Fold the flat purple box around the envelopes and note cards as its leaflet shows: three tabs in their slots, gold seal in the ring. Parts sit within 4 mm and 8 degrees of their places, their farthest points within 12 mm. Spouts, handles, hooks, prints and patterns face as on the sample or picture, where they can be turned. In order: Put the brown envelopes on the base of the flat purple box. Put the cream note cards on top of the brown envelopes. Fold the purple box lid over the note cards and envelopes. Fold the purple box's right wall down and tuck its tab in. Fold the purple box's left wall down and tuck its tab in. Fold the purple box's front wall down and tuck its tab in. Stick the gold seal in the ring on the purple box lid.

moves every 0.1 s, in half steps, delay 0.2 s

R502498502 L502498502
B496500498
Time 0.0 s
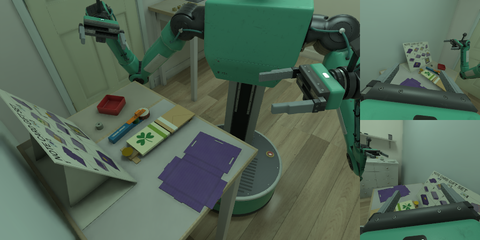C543 R437572417530511405412465468110e438650502 L541575350401513505505503600110e639648357

B485500494
L504498504 B471500489
B457500484
R506496508 B447501479
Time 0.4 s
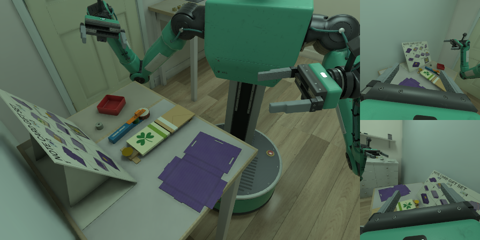C543 R437572419530512405412466468110e440650506 L541575352401513506506502600110e639648359

B440501476
B437501475
B440501477
B445501479
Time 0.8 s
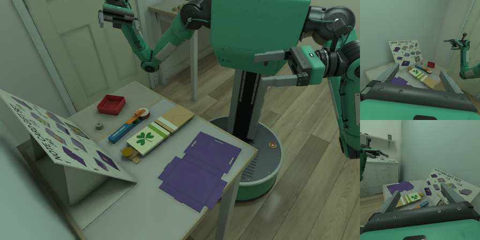C543 R444572452523511403410465474110e451650532 L544574377402513512513503599110e641648374

B455500482
B468500487
B482500493
hold
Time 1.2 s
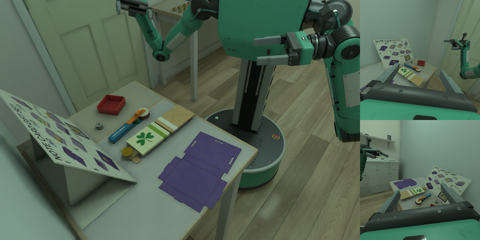C543 R453572479518511402409465479110e464650560 L548574399403513518518503598110e644648391

hold
hold
hold
hold
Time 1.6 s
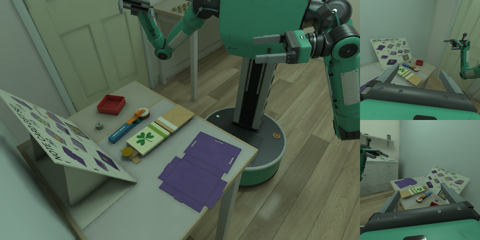C543 R453572481517512402408466480110e467650566 L547575400403513519519502598110e645648394

hold
hold
hold
R507506482504490502494
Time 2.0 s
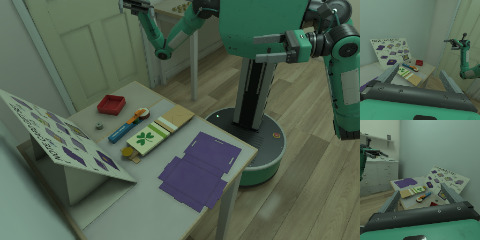C543 R453572482517511402408465480110e467650566 L548575401403513519519503598110e645648394

R512516459510478507500
R518528425517464511500
R523536405525452513500
R525538401527448515500
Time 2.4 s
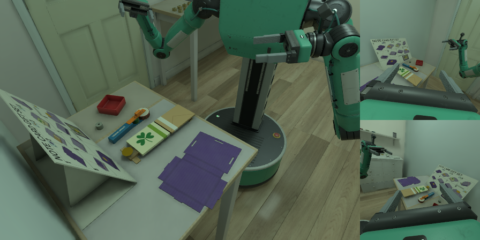C543 R455574476527517405412464469104e464648565 L548575401403513519519503598110e645648394

R525538405525448515500
R523536417521454513500 L504498502
R520532431519458513500
R517528441517464513500e448442429
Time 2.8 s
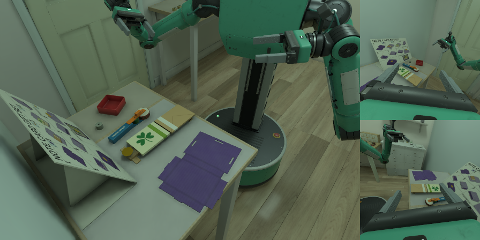C543 R459582457553535423431465436104e446630562 L548575401403513519519503598110e645648394

R519530439517462513500e462482390
R526538431517456515500e476508354
R530544426517452519500e487508341
R538552422517444527500e495494337
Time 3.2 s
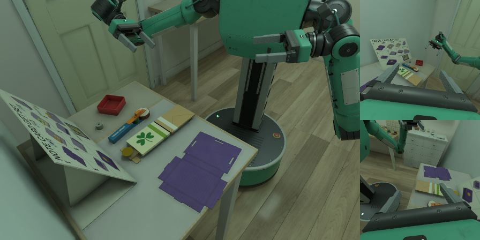C543 R463590442570551451460471413104e435618546 L548575401403513519519503598110e645648394

R544560422514438531500e494462353
R548566428512436535500e495440374
R548570436508434536500e502434384
R549572445504434536500e510436392
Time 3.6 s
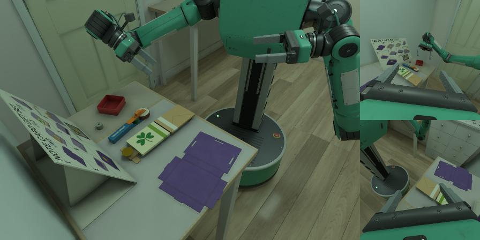C543 R471602425572568488505478403104e433615514 L548575401403513519519503598110e645648394

R549574447504434538500e518434395
R547574448502440536500e525438399
R543572452500444534500e529436411
R536570470501458524500e523448437
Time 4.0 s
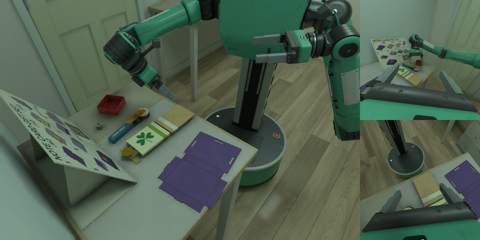C543 R481618413548585522555490417104e435601490 L548575401403513519519503598110e645648394

R525564489499476514500e512466469
R514554503500492506500e503480490
R508538508e498492502
R504518506
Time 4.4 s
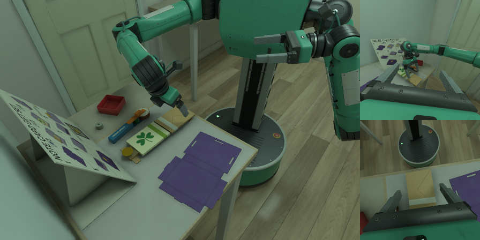C543 R487631407529590532575500434104e440591477 L548575401403513519519503598110e645648394

R502506504498500500500
hold
R502498502
hold
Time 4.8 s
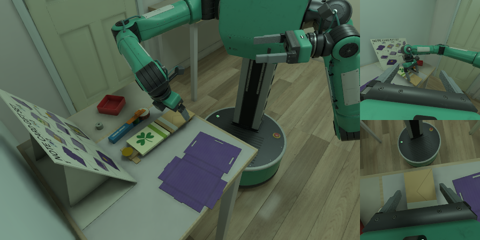C543 R488636408528591532575500434104e439590477 L548575401403513519519503598110e645648394

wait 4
R502496502
hold
hold
hold
R500514504500504500500
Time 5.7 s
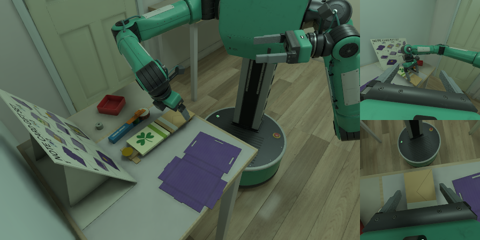C543 R488636408528591532575500434104e439590477 L548575401403513519519503598110e645648394

R498528506500506500500
R498532506
R498528504500502500500
R500516502
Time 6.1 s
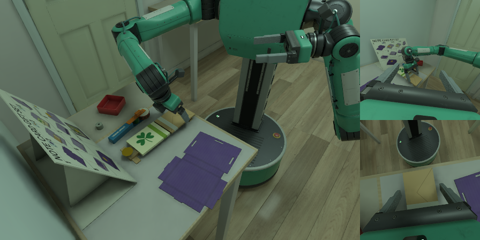C543 R488640409529591531574500432104e439591478 L548575401403513519519503598110e645648394

hold
hold
R502498502500500500496
hold
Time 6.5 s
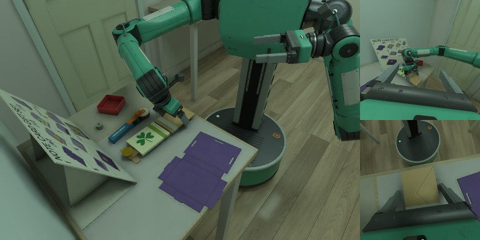C543 R488643409529591531573500432104e439593479 L548575401403513519519503598110e645648394

R500498502500500500496
hold
R500498502500500500496
hold
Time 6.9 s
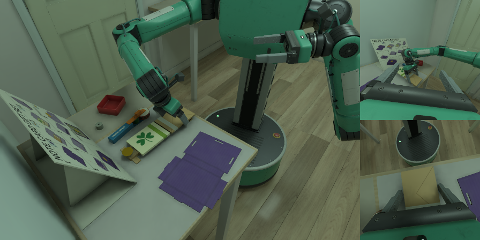C543 R488643409529590531573500432096e439593479 L548575401403513519519503598110e645648394

R502498502500500500496
hold
R502498502500500500496
R500498500500500500505
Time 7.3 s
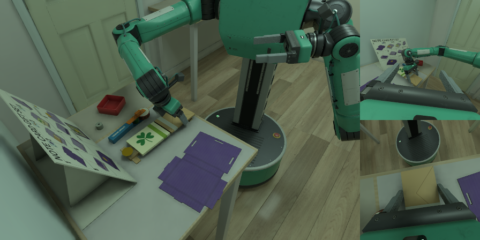C543 R488643409529590531573500432092e439593479 L548575401403513519519503598110e645648394

hold
hold
hold
R502476502
R504454500500504500500
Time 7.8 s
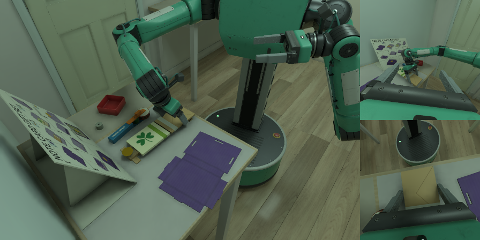C543 R488643409529590531573500432092e439593479 L548575401403513519519503598110e645648394

R517446483500518500500
R532456464500536500500
R549474443498556500500
R560492431498570500500
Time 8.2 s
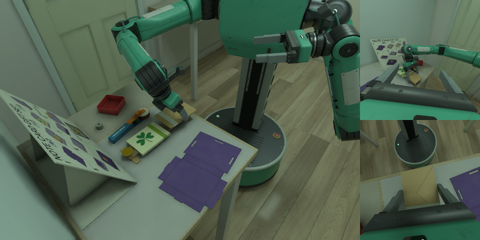C543 R490635406532590529567500426092e439590478 L548575401403513519519503598110e645648394

R564502425498578500500e520502469
R562502421498578500500e520500471
R560500421498578500500e522500469
R560502421498580500500e524500467
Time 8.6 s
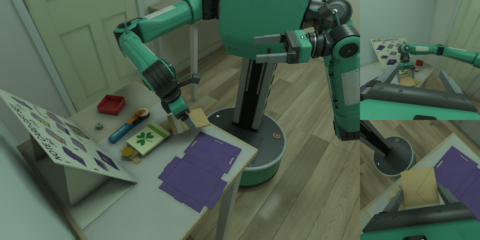C543 R502633392541591510522501402092e443590472 L548575401403513519519503598110e645648394

R558502423498576500500
R554506429498572500500
R541520444498556500500
R526536463498538500500
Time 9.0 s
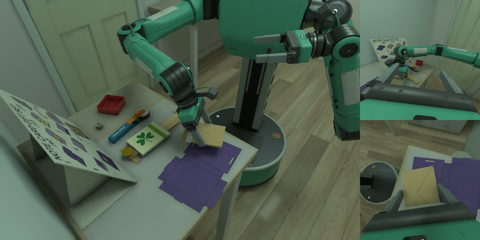C543 R515634375540591487467501406092e448589465 L548575401403513519519503598110e645648394

R513540485498520500500
R504534498
R500518502
hold
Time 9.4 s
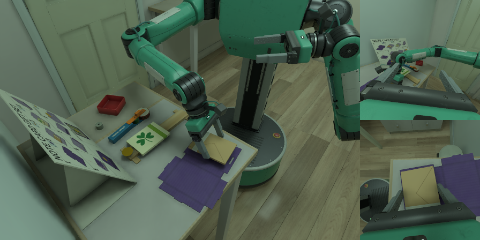C543 R520640368536590477445501416092e452591460 L548575401403513519519503598110e645648394

hold
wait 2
R500506502
R500512502502502500500
R500514502
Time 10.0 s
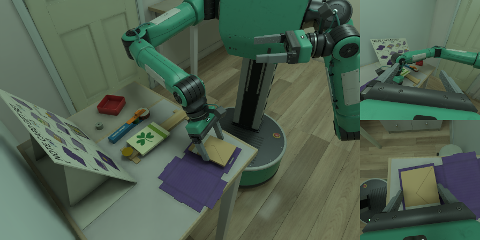C543 R520643368536590477445500416092e452592461 L548575401403513519519503598110e645648394

R500510500500500500500
hold
R500500502
hold
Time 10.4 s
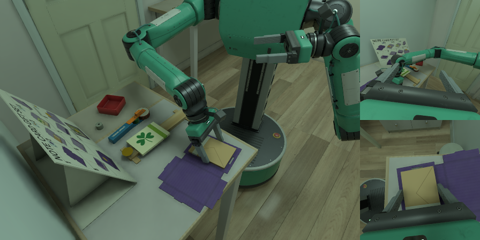C543 R520645368536591478445501417092e452594460 L548575401403513519519503598110e645648394

hold
R500498502500500500512
hold
hold
hold
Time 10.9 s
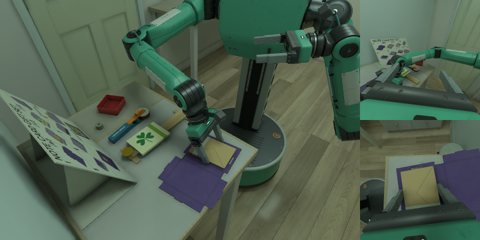C543 R520646368536591477445501417095e452594460 L548575401403513519519503598110e645648394

R500486502
R500464502
R488446505500512500500
R467440510500530500500
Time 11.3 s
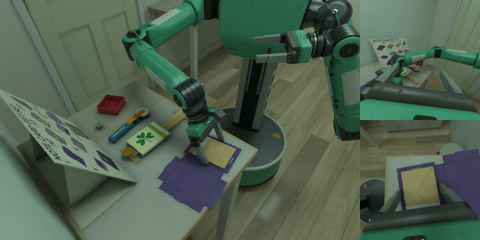C543 R519644368536591477445501417104e452593460 L548575401403513519519503598110e645648394

R445450515500550500497
R427468520498566500500
R417482524498576500500
R415486523500578500500e468472544
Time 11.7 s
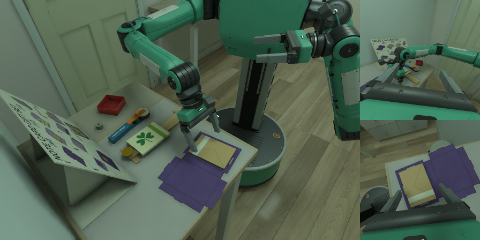C543 R511633370528591469425501434101e448587465 L548575401403513519519503598110e645648394

R415486523500578500500
R412484527500580502500
R414486529500578502500
R416486530500578500500
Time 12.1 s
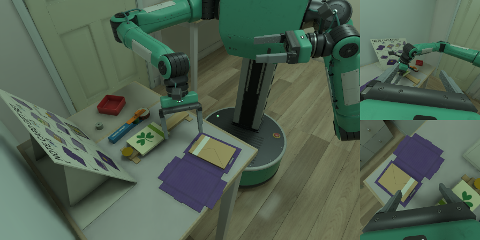C543 R493631374507591458401501485101e440581475 L548575401403513519519503598110e645648394

R414486529500578500500
R416488530500578500500
R425502524500568500500
R441524515500550500500
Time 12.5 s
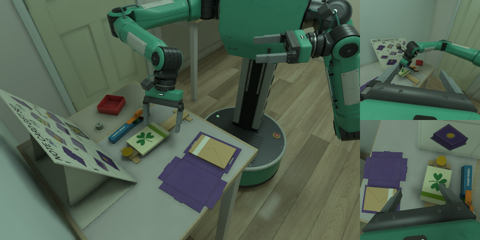C543 R475628380483591461409500541101e437579481 L548575401403513519519503598110e645648394

R460538506502530502500e502512496
R480536499e504512492
R494526498500504500500e504510492
hold
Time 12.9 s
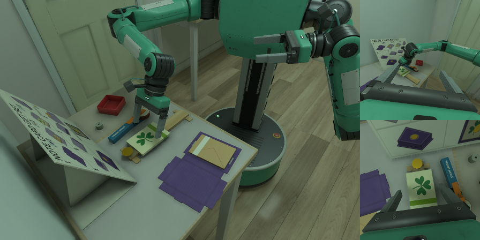C543 R463634382471591470427500568101e436580482 L548575401403513519519503598110e645648394

hold
hold
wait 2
R502512502500498502500
R502526500
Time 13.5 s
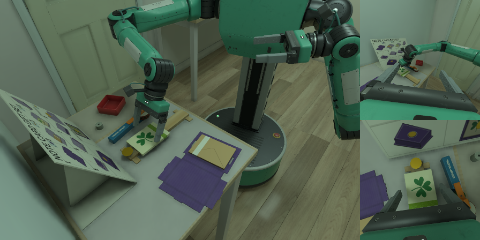C543 R463636382472591470427500569101e436581481 L548575401403513519519503598110e646648395

R502534502500498502500
R500528502
R502516502
hold
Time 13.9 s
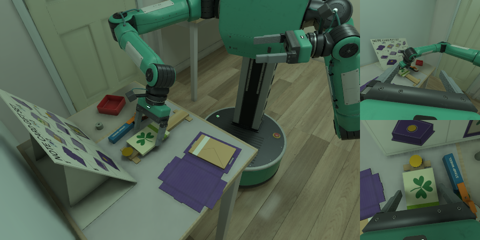C543 R463642382471591469426499568101e437583481 L548575401403513519519503598110e646648395

hold
R500496502500500500496
hold
R500498502498500500496
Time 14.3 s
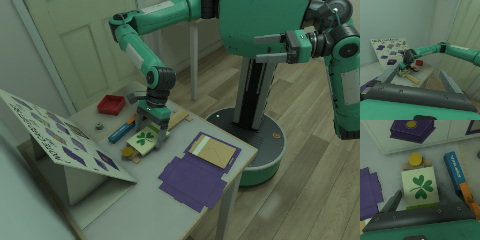C543 R463643382471591469426499568101e437584481 L548575401403513519519503598110e646648395

hold
R502498502500500500496
hold
R500498500500500500496
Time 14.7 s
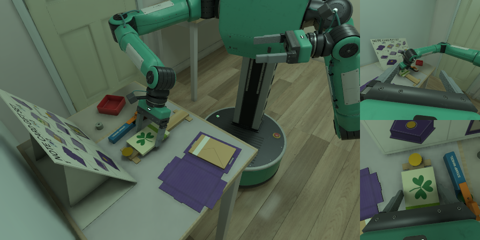C543 R463643382471590469426500568093e437584481 L548575401403513519519503598110e646648395

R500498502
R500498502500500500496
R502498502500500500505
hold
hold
